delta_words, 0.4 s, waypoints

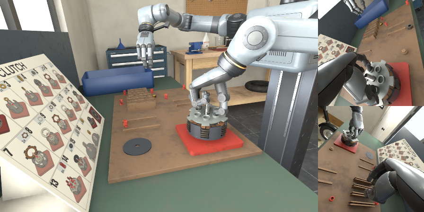R -47 125 779, 0 100 0, -16 0 -99, 19, tips 17 29 123, 25 64 124, 6 65 124, -13 40 67. L 120 215 458, -3 100 -8, 78 -2 -63, 23, tips 16 -19 108, 26 -73 109, 6 -45 64, -14 -43 56. Base. Camera 310, -2 38 92, 100 6 0

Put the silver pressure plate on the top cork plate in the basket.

R right 0 open 1t500499500i500500500m500500500r500500499 L down 9 tipaway 0 close 15t502487497i499512495m500500500r500501501 B500500500
